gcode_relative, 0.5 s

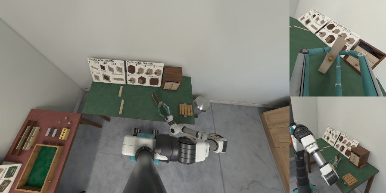R 431 -132 108, 86 50 1, 50 -86 4, 20, tips 0 -31 198, 4 7 197, -7 7 196. Base. Camera 32 -3 1180, 40 5 -92, 12 -99 -1

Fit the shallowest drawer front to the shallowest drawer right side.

G91 G1 X-0.1 Y0.5 Z-11.1 A-0.2 B0.2 C0.0 S25.4
